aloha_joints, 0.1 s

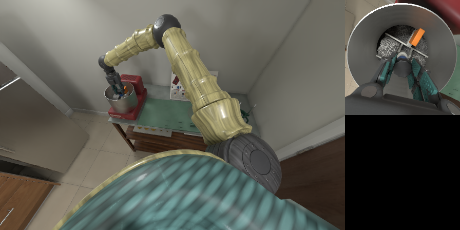R joints 108 21 43 70 123 62 69, 926 -179 235, 0 -1 -100, -59 -81 1, 38. Torso joints 799. Base. Head -39 52. Camera 108 -49 840, 47 -39 -79, -64 -77 0
[1.889, 0.368, 0.757, 1.219, 2.149, 1.085, 1.204, 0.34, 0.799, 0.000, 0.000, 0.000, -0.689, 0.910]

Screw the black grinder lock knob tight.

[1.887, 0.364, 0.759, 1.214, 2.151, 1.087, 1.204, 0.50, 0.799, 0.000, 0.000, -0.001, -0.689, 0.910]
